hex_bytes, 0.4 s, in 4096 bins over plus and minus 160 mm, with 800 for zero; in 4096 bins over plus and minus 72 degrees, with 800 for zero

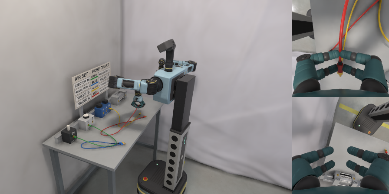R 188 731 2000, 0 100 0, -3 0 -100, 26, tips 19 -21 109, 19 22 109, -19 21 109, -19 -21 109. L -36 856 1603, 0 100 0, -96 0 29, 0, tips 19 6 106, 19 -8 106, -19 -12 106, -19 11 106. Base. Camera 971, 2 42 91, 100 -4 0

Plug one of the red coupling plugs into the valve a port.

800800800800800800C358008008008008008008008008008008008008338E481C80F80270DFFF800800800800800800800800800800800800800800800
